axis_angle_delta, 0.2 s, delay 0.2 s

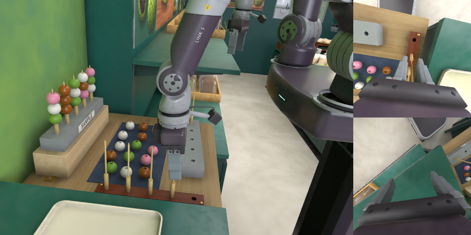R 219 -404 259, 0 0 -100, 43 90 0, 94. L 403 218 73, -11 0 -99, 0 100 0, 26. Base. Camera 393 740 450, 3 -91 -42, -99 -8 9

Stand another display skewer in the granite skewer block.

left position: 0.0 0.0 0.0; rotation: -0.16 -0.99 0.00 0.4; gripper: 0.0
base: 0.0 0.0 0.0
